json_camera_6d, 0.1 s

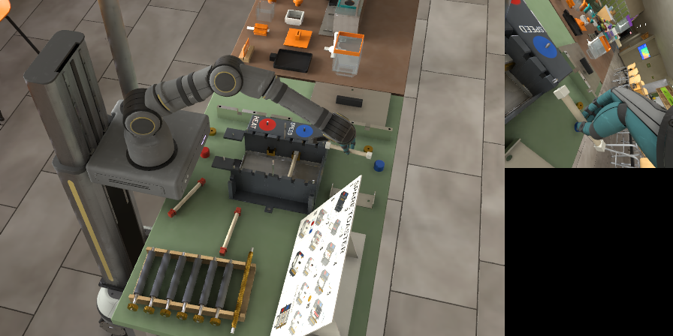R 283 -57 1757, 22 68 70, 32 -73 60, 6, tips 13 29 104, 17 48 105, 3 48 105. Base. Camera 1458, -3 -64 -77
{"arm": {"position": [0.283, -0.057, 1.757], "rotation": [-0.921, -0.090, 0.380, 0.321, -0.730, 0.603], "gripper": 0.006, "thumb": [0.013, 0.029, 0.104], "index": [0.017, 0.048, 0.105], "middle": [0.003, 0.048, 0.105]}, "base": [0.000, 0.000, 0.000]}

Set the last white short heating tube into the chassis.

{"arm": {"position": [0.280, -0.059, 1.755], "rotation": [-0.919, -0.088, 0.383, 0.321, -0.731, 0.602], "gripper": 0.000, "thumb": [0.015, 0.046, 0.097], "index": [0.017, 0.036, 0.101], "middle": [0.004, 0.044, 0.103]}, "base": [-0.044, -0.009, 0.000]}
